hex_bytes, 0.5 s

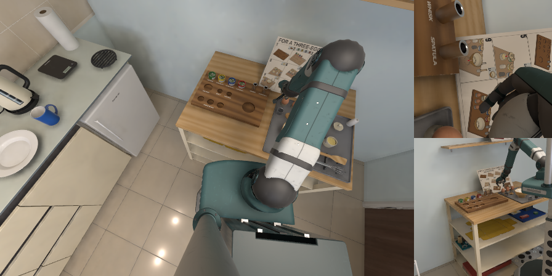R 470 761 612, 49 87 7, -13 -1 99, 29, tips 15 16 125, 15 77 126, 6 43 74. Base. Camera 1727, 0 92 39, 100 0 0

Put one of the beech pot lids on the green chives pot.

52348A9798E58009A0D2D80683C7FB8087A47F48008007F2800800800
